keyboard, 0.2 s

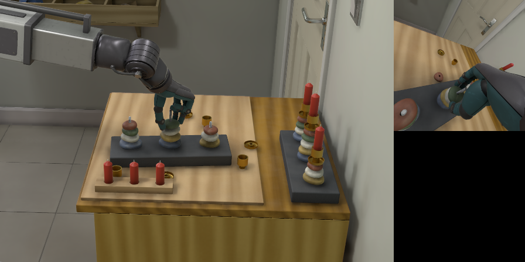R -44 756 1438, -2 100 0, 69 1 73, 37, tips 15 18 122, 24 69 123, 6 71 123, -8 29 65, -17 31 57. Base. Camera 1667, 1 48 88, 100 -3 0

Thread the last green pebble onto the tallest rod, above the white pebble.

> r3 thumb 0 -1 0 index -1 1 0 middle 0 1 0
